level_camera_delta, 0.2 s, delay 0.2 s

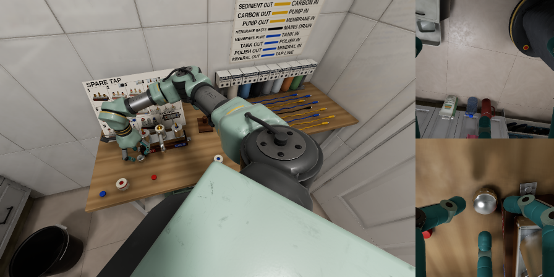R -317 594 402, 0 100 0, 35 0 94, 50, tips 0 -33 147, 29 16 147, -28 17 147. L -475 314 -229, 0 100 0, 54 0 84, 142, tips 0 82 147, 71 -41 147, -71 -41 147. Base. Head -57 50. Camera 651, 0 77 64, 100 0 0

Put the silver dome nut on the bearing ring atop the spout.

R502519501500500500501t500500500i500500500m499500500 B500500500
